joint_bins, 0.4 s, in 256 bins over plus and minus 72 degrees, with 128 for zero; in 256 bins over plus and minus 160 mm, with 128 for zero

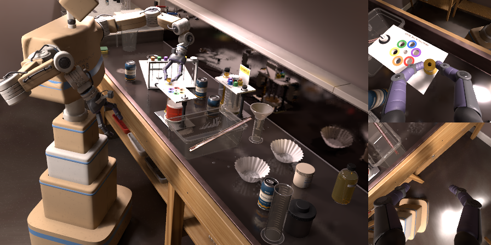R joints 102 81 -70 118 -84 4 -139, 414 -420 249, 54 17 -82, 3 -98 -18, 84, tips 0 -51 146, 0 50 146. L joints 104 38 -105 72 -61 53 128, 453 180 203, -14 -70 -70, -98 19 0, 19, tips 0 18 145, 0 -17 145. Torso joints 510. Base. Camera 970 -1657 1059, -19 84 -50, 96 26 7

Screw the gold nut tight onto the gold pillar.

128 128 128 128 128 128 128 171 128 128 128 128 128 128 128 128 128 129 128 127 128 8 128 128 128 128 128 128 128 128 128 128
